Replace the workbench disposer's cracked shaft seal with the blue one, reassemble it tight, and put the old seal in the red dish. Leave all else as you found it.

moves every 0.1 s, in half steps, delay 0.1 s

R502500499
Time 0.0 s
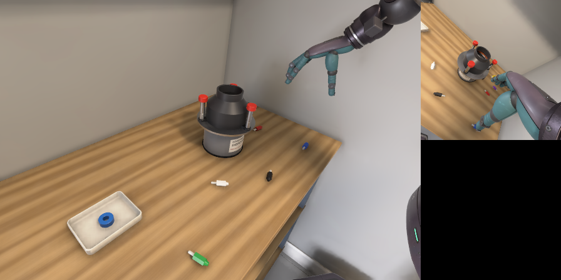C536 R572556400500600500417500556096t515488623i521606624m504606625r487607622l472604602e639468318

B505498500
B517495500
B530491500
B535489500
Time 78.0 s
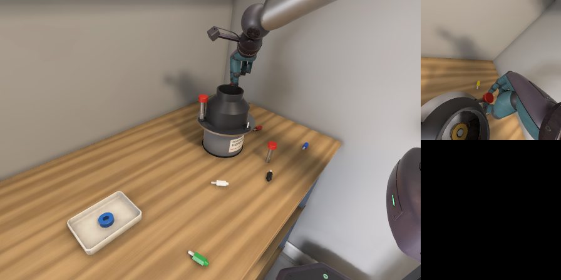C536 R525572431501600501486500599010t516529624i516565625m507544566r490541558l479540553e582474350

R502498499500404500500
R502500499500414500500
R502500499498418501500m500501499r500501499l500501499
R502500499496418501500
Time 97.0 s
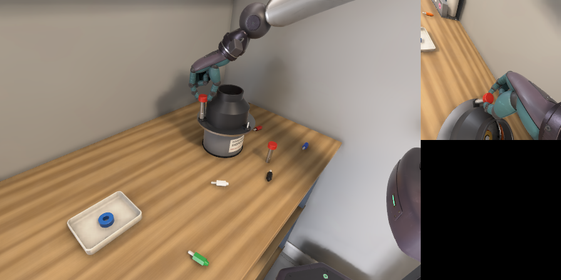C536 R500572405502600503401502515011t515529624i515565625m506545562r490542556l478542551e604481382

R502498501494378500500
R502500501494378500500
R502500499496378499500
R502500499497378497500
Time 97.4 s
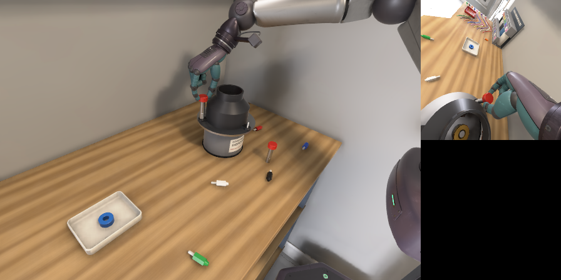C536 R500572405501600503417502444011t516529624i515565625m506545562r490542556l478542551e605506402

R502500499497388497500
R503500497497424497500
hold
R504500499t498517495r500501499
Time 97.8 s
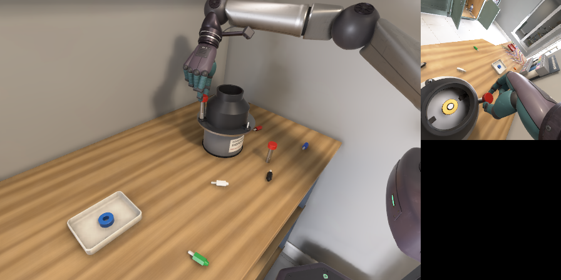C536 R500572405500600502470501405011t517529624i515565625m506545562r490542556l478542551e587519400

R504500499499498498500
hold
hold
hold
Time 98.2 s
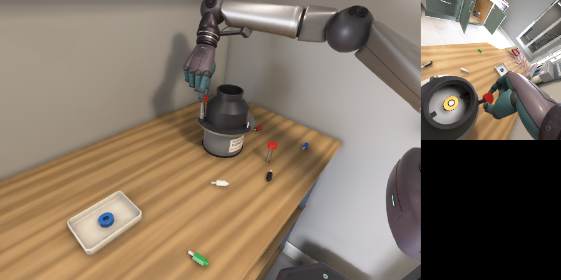C536 R500572405501600501474501403011t515529624i515565625m506545562r490543556l478542551e585520399

hold
R502502499
R499504498
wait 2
R502502499502506499500t501512497i502489497
R502502499502518499500t500503499i500497499
R502502499502552501500t500499500i500501500e562476525
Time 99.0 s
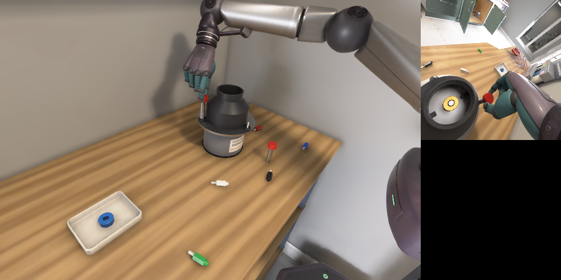C536 R500572405501600501474501404011t515529624i515565624m506545562r490543556l478542551e585520399

R502502499501588502500t500497500i500503500
R502500499501614504500t500497500i500504500
R504498499501622504500
R503496497501626504500t500497500m500500501r500499501l500500501
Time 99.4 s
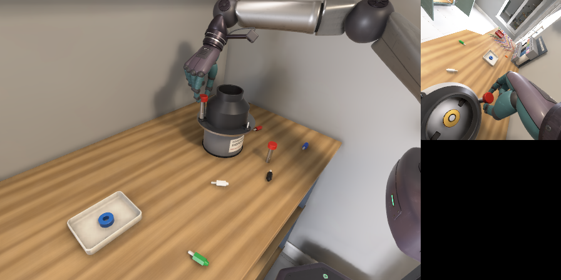C536 R500573405502600502435503424016t514526624i515568625m506545562r490543556l478542551e599513403

R503498497501624504500t501497500m500499505r500498504l500499503
R501500498501622504500i500501501m500498507
R501500498501616504500m500498507r500499507l501498506
R502498499503608503500i500501501m500499507r500499505l500499504
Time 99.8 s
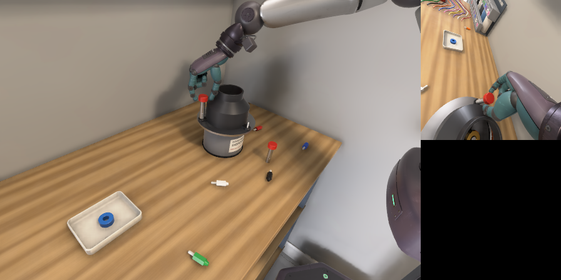C536 R500573405502600501400502490019t515523624i515570625m506544567r490541559l478541553e607490392

R502494501503600503500m500500505r500500504l500500503
R502492501503594503500m500500502r500500502l500500502e413444349
R502490501503592503500m500501502r500500502e414470359
R501492502505594503500e418490375
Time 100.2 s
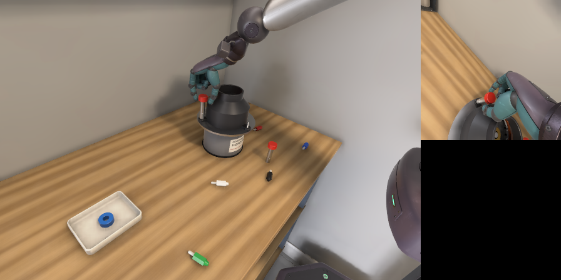C536 R500574405502600500414501551020t515522624i515571626m506543573r490541564l478540557e594474365

R500492500504600501500l501500501e418510389
R500492500504610501500r500500501e417526410
R501492502504620501500
R502496501504624501500
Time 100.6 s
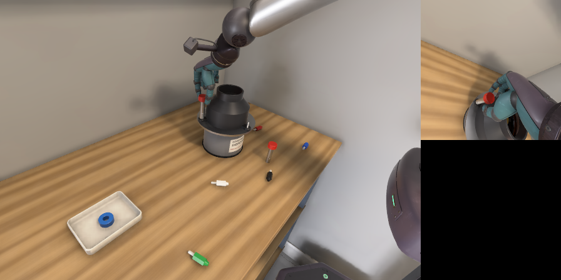C536 R500573405501600500459500591020t515522624i515571626m506544574r490540566l479539559e580474346

R502496499504626501500
R501498498502624501500
R501498498502624501500
R501500498500624500500
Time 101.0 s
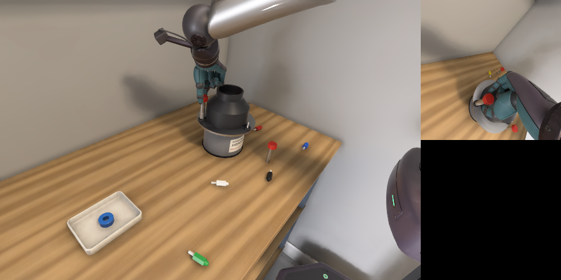C536 R500572405500600501534499594020t515522624i515571626m506544574r490540566l479539559e565485339

R503500495500606500500
R503500497499566498500
hold
hold
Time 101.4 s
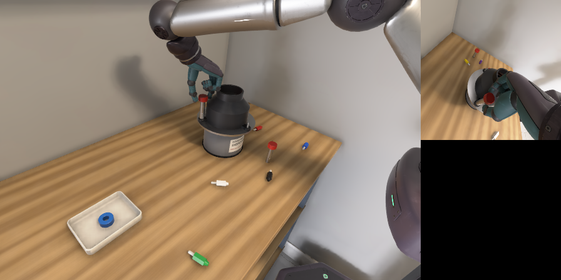C536 R500573405501600502584498555020t515522624i515571626m506544574r490540566l479539559e554502345

R504498499
hold
Rt500510501i501488500
R502498501501498502500t500511501
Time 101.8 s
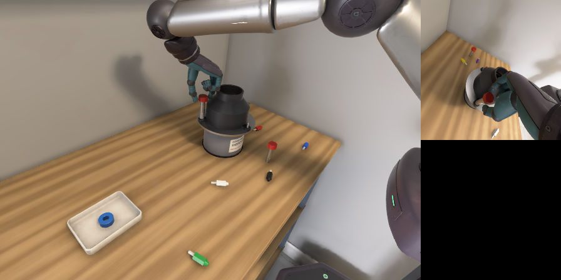C536 R500573405501600502585498553020t515522624i515571626m506544574r490540566l479539559e553503346

R504498501t500511500i500493499
R504498499501496502500t500502499i500494498
R504500499500492500500t501508497i502488496m500500497r500500498l500500499
R504498501498482501500t501514495i503481494r500500497l500500497
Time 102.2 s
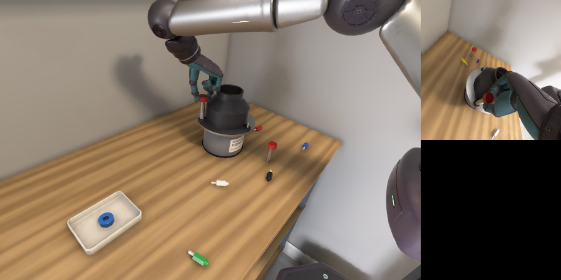C536 R500573405501600502584498553012t515528625i515566626m506544575r490540566l479539559e554502345

R502498501498460499500t501516495i503481494m500500497
R502496501499426498500t501517495i503480494m500500497r500500497e539434473
R502496499499398498500m500500497r500500497l501501498
R504496499500384500500m500500497l501501498
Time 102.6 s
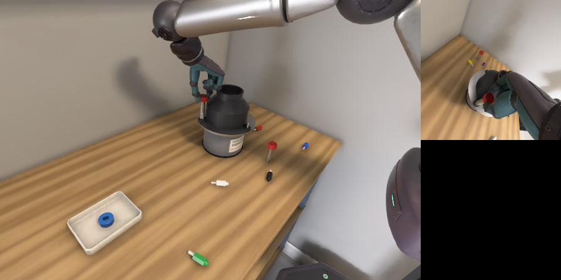C536 R500573405501600501570498571011t515528624i515564626m507544571r490540563l479540556e557496342

R502498499498380501500m500500497r500500497l500501498
R502498499498378501500
R502498499499378498500m500500497r499500497l500500498
R504498499499380498500
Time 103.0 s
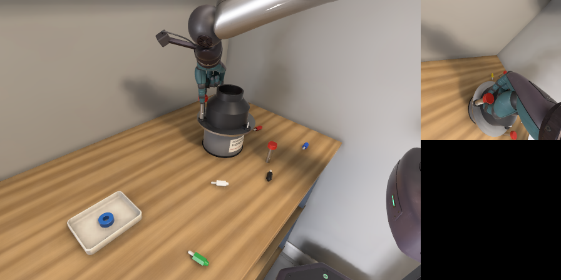C536 R500573405501600501504499600011t515528625i515564626m507544567r491540560l479541554e571480340

R504498499498384501500m500500497r500501498l500501498
R504498499498394501500
R504498499498404501500
R504500499498410501500m500501498r499501499l500500499e586514633
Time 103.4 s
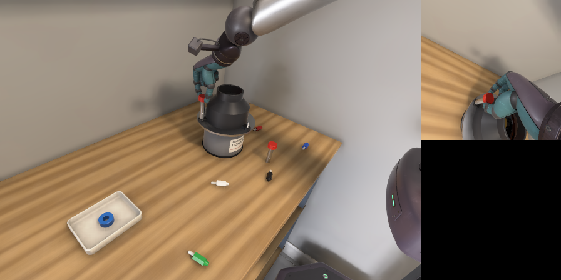C536 R500573405502600501437500578011t516528624i515564626m507544564r490541557l478541552e585472350

R504500499498410499500
R504498499496408499500
R504498499496400499500r500502499
R504496501494390500500
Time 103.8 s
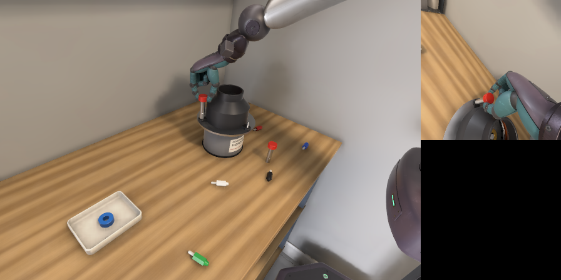C536 R500573405502600503405501532011t515528624i515564626m507545562r490542556l478541551e599477374

R504496501494382500500
R504496501494380500500
R504496501496378499500
R504496501498378499500
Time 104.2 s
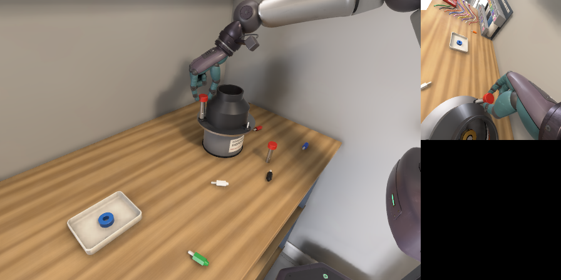C536 R500572405502600502407502463011t515528625i515564626m507545562r490543556l478541551e607499398

R502496501498378499500
R504496499498386499500
R504496499499420498500
R504496499499460498500
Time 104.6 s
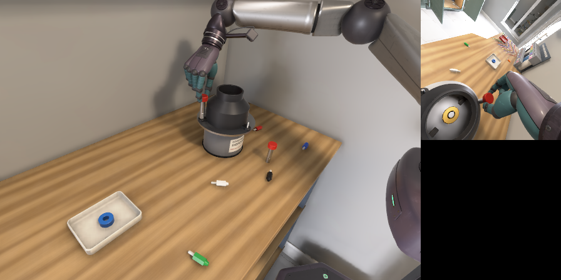C536 R500572405500600501457501410011t516528625i515564626m507545562r490543556l478541551e591517401

hold
hold
hold
R504496499502506499500t500514496i502486496
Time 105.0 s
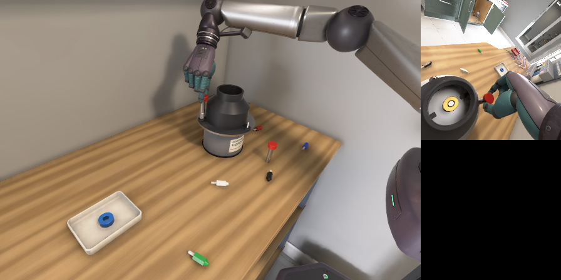C536 R500572405501600501474501404011t515528625i515564626m507545562r490543556l478541551e585520399

R504496499502518499500t500505499i501495499e521496509
R502496501502552501500t500499500i500501500
R502496501502588501500t501497500i500503500
R504496501502614501500t501495500i500505500
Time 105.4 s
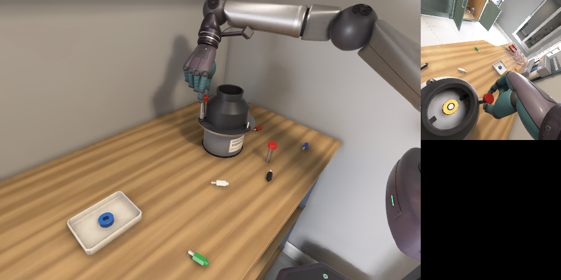C536 R500572405501600501462502407013t514527625i515565626m507545562r490543556l478541551e589518401

R504498499501624502500t501493500i500507499m500499505r500498503l500500503
R501500498501626504500t500496500i500506499m500498507r500499503l500499503
R501502498501624504500i500503499m500499508r500498506l501498506
R503502497503620503500t500501500i500499500m499500506r500499503l501499504
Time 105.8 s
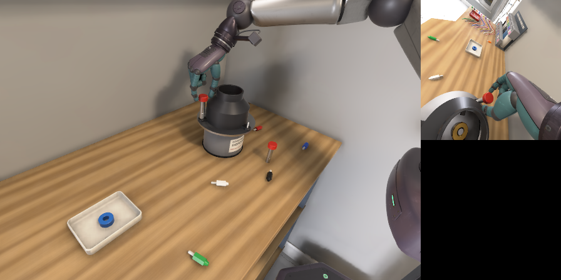C536 R500572405502600502411503455022t515521625i515572626m507544566r490542558l478541553e606502400

R503502497503616503500m499500505r500497504l500500503
R502498499503608503500r500498503l500500502
R502494501503600503500m500500502r500499503e419420347
R502492501503594503500
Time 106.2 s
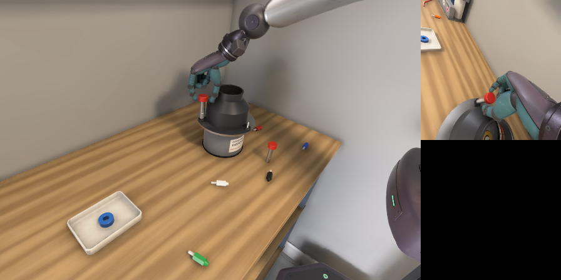C536 R500573405502600501403502525020t515522625i515572626m506543573r490539563l478540557e601479378

R502492501503594503500r500501502l501500501
R501492502503594503500
R501492502505600503500
R502494501504610501500l500499501
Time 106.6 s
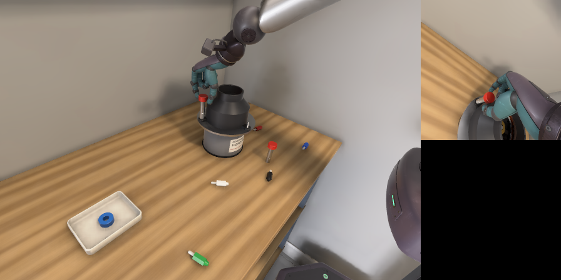C536 R500573405501600500432501574020t515522625i515572626m506543574r490540565l479540559e587472354

R502494501504620501500
R502494501504624501500e413558459
R502496501504624501500
R502498499502624501500
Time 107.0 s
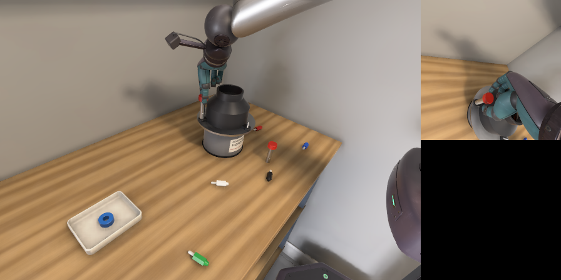C536 R500572405500600500496500600020t515522625i515572626m506543574r490540566l479539560e573478340

R501498498502624501500
R501498498502626499500
R503498497502606499500
R504500499500566500500
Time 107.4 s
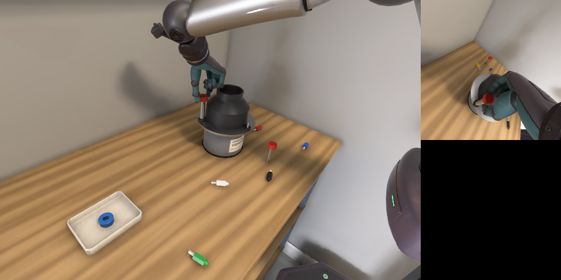C536 R500572405500600502567499575020t515522625i515572626m506543574r490540566l479539560e558494342

hold
hold
hold
hold
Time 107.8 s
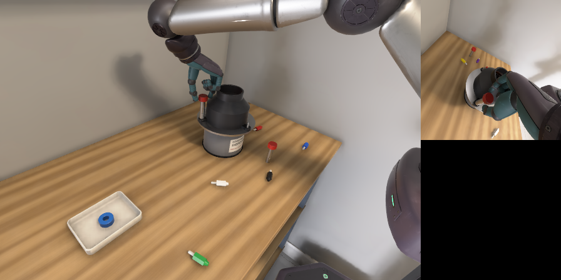C536 R500572405500600502585499552020t515522625i515572626m506543574r490540566l479539560e554502346

hold
hold
R504498501
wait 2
R502498501500498500500t500511500i500489500
Rt500504499i500496499
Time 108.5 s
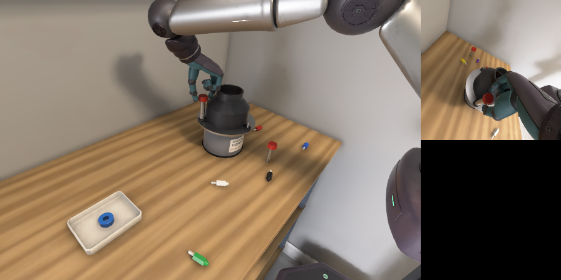C536 R500572405501600502585499553020t515522625i515572626m506543574r490540566l479539560e554502346

R504498501500498500500t500510498i501490498m500500498r500500498l500501498
R504498501500496500500t500503499i500496499m500500501r500500501l501500500
R504496501500486500500t501510498i501490498m500500499r500500499l501500499
R504496501500470500500t501516496i502484496m500500497r500500497l501500497
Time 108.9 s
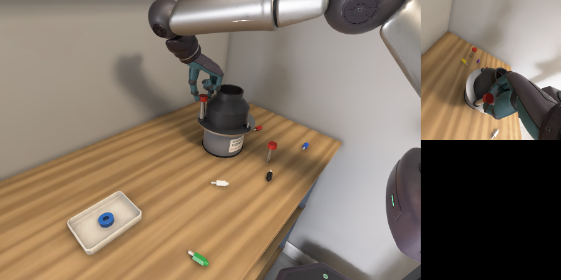C536 R500572405501600502584498554012t515527624i515566625m506543573r490540565l479539559e554502346

R504498501500436500500t501519495i502483495r500500497l501500497
R504498501499400498500m500500497r500500497e558412468
R504496501499376498500t500514496i501489497m500500497r500500497l500500498
R504498501498368499500t500515496i502488496m500500497l500500498
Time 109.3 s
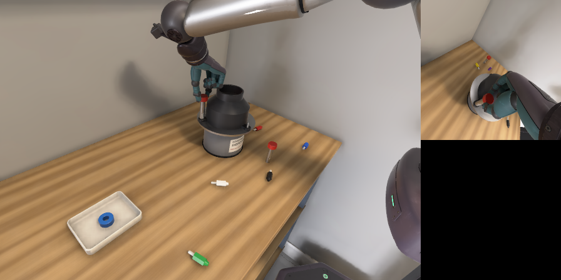C536 R500572405501600502553498585011t516527625i515564625m506544570r490540562l479539556e559492341

R504498501498368499500t500517495i502486496m500500497r500500497l500500498
R504498501499368498500t500519494i503484495m500500497r500501497l500501498
R504498499499372498500m500500497l500501498
R506500498500378500500t499518495m500500497r500501498l500501498
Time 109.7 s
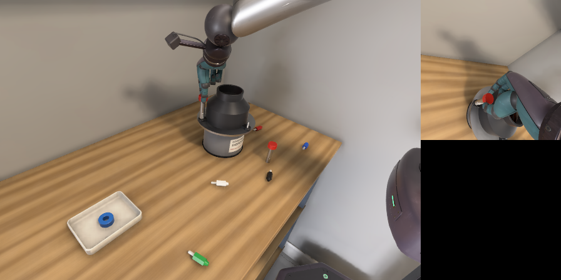C536 R500572405501600501474499597011t517528624i515564625m506544566r490540559l479540553e575477341

R506500500498388501500l500501498
R504500501498400501500m500501498r499501498
R505500503498408501500
R505500503498408499500
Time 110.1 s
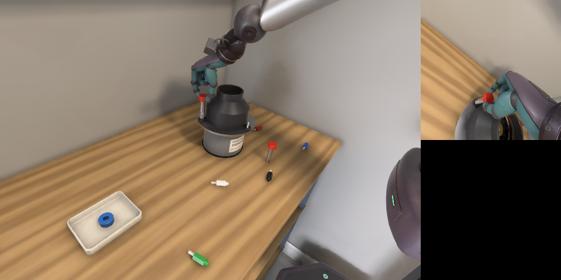C536 R500572405502600502419500559011t516529624i516565625m506544563r490541557l478541551e590472357

R505500503498404499500i502482494r500502499l500501500e593574668
R505498503496396499500
R505496503496386501500
R503496505494376502500
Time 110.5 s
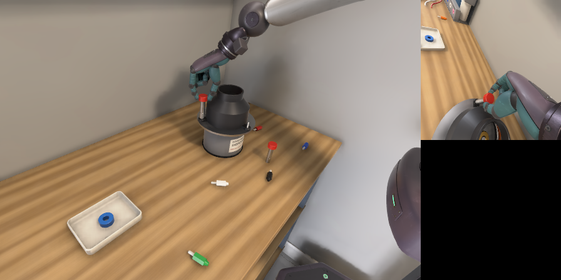C536 R500572405502600503400502502011t515529624i515565625m506545563r490543556l478542551e604482383

R503496505496370499500
R503496505496366499500
R503498503496366499500
R505498503495376497500
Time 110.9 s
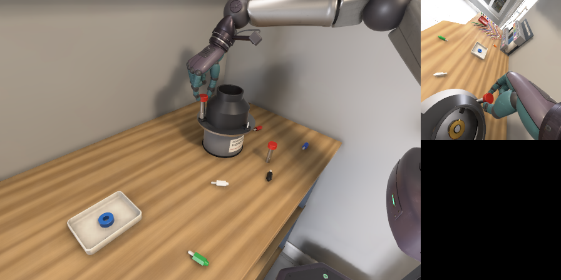C536 R500572405501600503429503430011t517528624i515565625m506545563r490543556l478542551e604507402

R504498501495416497500
R504498501498460499500
hold
hold
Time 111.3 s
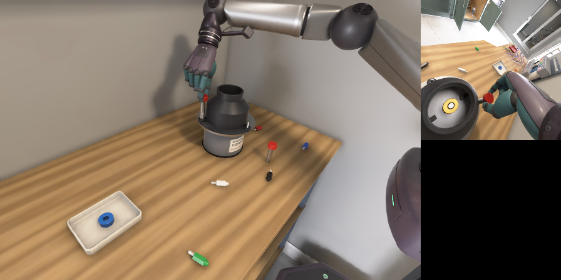C536 R500572405500600502469502405011t517529624i515565625m506545563r490543556l478542551e588519400

hold
R502498501499506498500t499512497i502487497
R502498501500518500500t500503499i501496499
R502498501500552500500t500499500i500501500
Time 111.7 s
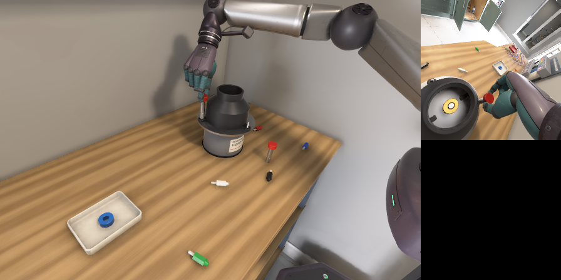C536 R500572405501600501467502406011t516529624i515565626m506545563r490543556l478542551e587519400

R502498501502588501500t500497500i500503500e592448520
R504496501502612501500t500495500i499505500m500500501
R504496499501620504500t500494500i500505500m500499505r500499502l500500503
R504498499501622504500t499496500i500504500m500499506r500498506l501498505
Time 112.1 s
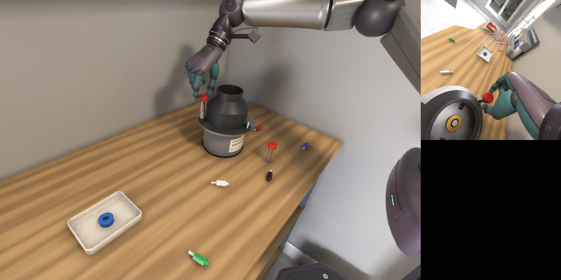C536 R500572406502600502424503435017t516525625i515570626m506545563r490543556l478542551e600511403

R503500497501622504500i500501500m500500506r500498504l501498506
R503502497501620502500m500500506r500498506l500499503
R503500497501616504500m500500505r500499505l500500502
R502498499501608504500m500499504l500500502
